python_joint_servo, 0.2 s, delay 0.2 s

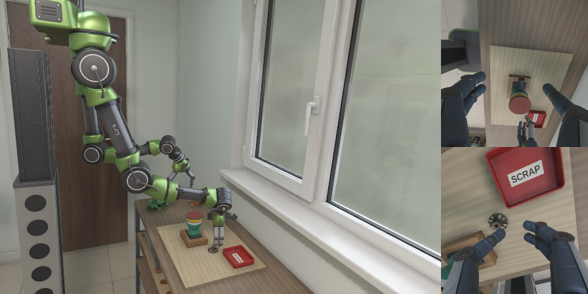R joints 9 13 65 41 -75 88, 545 -222 857, 0 0 -100, -30 -95 0, 29, tips 0 -24 145, 12 23 147, -12 23 147. L joints -26 -3 109 -17 -69 -154, 473 62 1006, 0 0 -100, 100 -2 0, 95, tips 0 57 145, 12 -55 147, -12 -56 147. Torso joints 806. Base. Camera 19 -1214 1526, 45 87 -22, 89 -45 6
right.servo_j([0.152, 0.228, 1.126, 0.716, -1.308, 1.542])
right.gripper.move(0.029)
right.move_thumb(0.000, -0.024, 0.145)
right.move_index(0.012, 0.023, 0.147)
right.move_middle(-0.012, 0.023, 0.147)
left.servo_j([-0.453, -0.056, 1.907, -0.291, -1.212, -2.692])
left.gripper.move(0.095)
left.move_thumb(0.000, 0.057, 0.145)
left.move_index(0.012, -0.055, 0.147)
left.move_middle(-0.012, -0.056, 0.147)
torso.move(0.806)
base.move(0.000, 0.000, 0.000)

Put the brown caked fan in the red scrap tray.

right.servo_j([0.050, 0.225, 1.128, 0.715, -1.189, 1.679])
right.move_thumb(0.000, -0.023, 0.145)
right.move_index(0.012, 0.022, 0.147)
left.servo_j([-0.445, -0.063, 1.913, -0.291, -1.210, -2.698])
left.gripper.move(0.096)
left.move_middle(-0.012, -0.057, 0.147)
